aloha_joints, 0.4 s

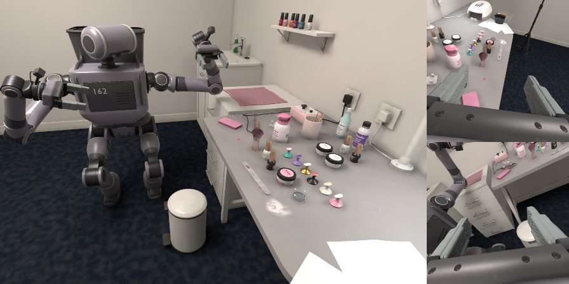R joints 59 24 -20 103 -72 83 -9, 410 -57 906, -9 96 -27, 96 1 -27, 94. L joints 29 81 39 122 -103 96 28, 358 465 1007, 92 13 -37, 13 -99 0, 94. Torso joints 74. Camera 1355 181 1229, -83 24 -50, 26 97 4
[0.506, 1.411, 0.679, 2.129, -1.795, 1.683, 0.493, 1.00, 1.038, 0.415, -0.351, 1.806, -1.253, 1.450, -0.161, 1.00, 0.074]

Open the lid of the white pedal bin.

[0.507, 1.409, 0.658, 2.087, -1.743, 1.645, 0.504, 1.00, 1.034, 0.416, -0.351, 1.808, -1.254, 1.449, -0.162, 1.00, 0.075]
